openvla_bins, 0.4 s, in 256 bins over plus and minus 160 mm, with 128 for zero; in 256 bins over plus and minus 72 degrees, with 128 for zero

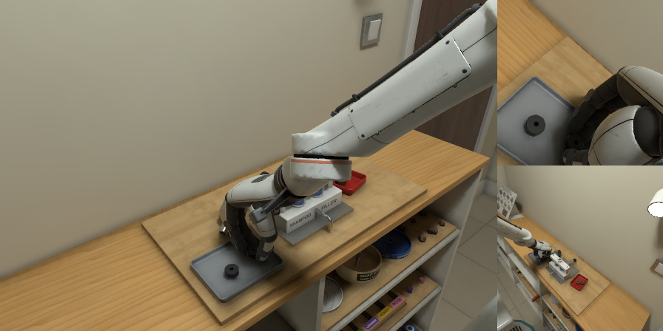R 10 163 761, 4 85 53, -66 -37 65, 22, tips 21 45 177, 33 89 178, 9 86 178, -14 57 93, -30 56 84. Base. Camera 577, -4 -85 -52

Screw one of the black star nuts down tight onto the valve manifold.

128 128 128 128 128 128 37 128 126 128 128 124 128 128 130 128 128 128 128 128 128 128 128 128 128
